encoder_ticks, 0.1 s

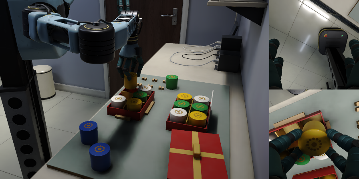R joints 82 54 -83 125 87 -93 30, 384 -164 122, 0 0 -100, 76 64 0, 37, tips 19 -26 130, 19 27 131, -19 27 131, -19 -27 131. L joints 148 62 -126 107 118 -99 129, 413 299 306, 0 0 -100, 0 -100 0, 112, tips 19 66 131, 19 -66 131, -19 -66 131, -19 66 131. Torso joints 700. Base. Camera 256 -1043 475, 15 89 -43, 99 -16 0
2986,2661,1104,3468,3035,987,2395,37,19,-26,130,19,27,131,-19,27,131,-19,-27,131,3729,2752,616,3265,3393,918,3518,112,19,66,131,19,-66,131,-19,-66,131,-19,66,131,700,0,0,2048

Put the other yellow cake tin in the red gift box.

2975,2667,1094,3479,3010,999,2398,22,19,-14,127,19,5,124,-19,5,124,-19,-5,124,3729,2752,616,3266,3393,918,3518,112,19,66,131,19,-66,131,-19,-66,131,-19,66,131,700,0,0,2048
